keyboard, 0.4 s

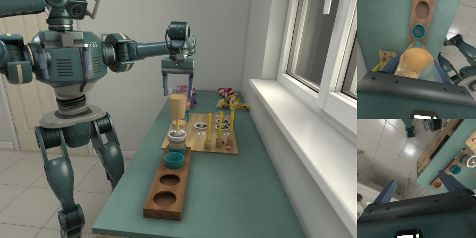R -339 139 746, 0 100 0, 76 0 65, 110. L 1 226 849, -1 100 1, -99 -1 17, 77. Base. Camera 530, 1 36 93, 100 -1 0

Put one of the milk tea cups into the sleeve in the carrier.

L> a10 f49 s37 q2 x14
